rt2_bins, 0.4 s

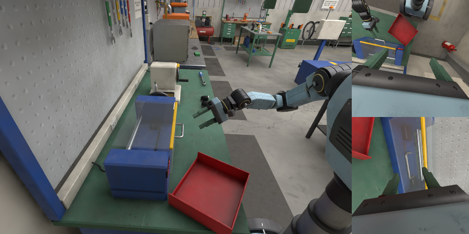R 441 -326 205, 85 21 -49, 48 8 87, 60. L 356 -18 671, 0 0 -100, 0 100 0, 110. Camera 519 354 673, 3 -83 -55, -100 -6 2

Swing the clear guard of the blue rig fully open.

0 130 127 113 136 121 112 115 128 128 128 128 128 128 0
